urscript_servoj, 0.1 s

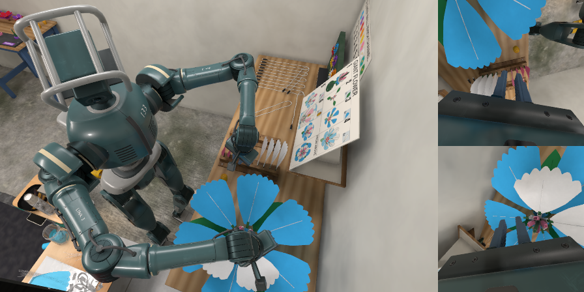R joints 96 20 -99 61 -75 59 71, 645 -57 1092, 27 38 -88, -47 -75 -46, 20. L joints 104 38 -102 102 -74 98 -37, 412 182 1098, -20 16 -97, -96 15 22, 17. Torso joints 490. Base. Camera 642 -274 1877, -33 49 -81, 85 53 -3
servoj([1.6726, 0.3430, -1.7309, 1.0632, -1.3013, 1.0381, 1.2418]) # right
rq_move(207) # right
servoj([1.8169, 0.6674, -1.7798, 1.7883, -1.2871, 1.7116, -0.6452]) # left
rq_move(215) # left
set_torso([0.490])
set_base([0.000, 0.000, 0.0000])

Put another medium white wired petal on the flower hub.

servoj([1.6708, 0.3409, -1.7293, 1.0596, -1.3024, 1.0399, 1.2402]) # right
servoj([1.8164, 0.6673, -1.7800, 1.7865, -1.2874, 1.7114, -0.6468]) # left
set_base([0.001, 0.000, 0.0021])
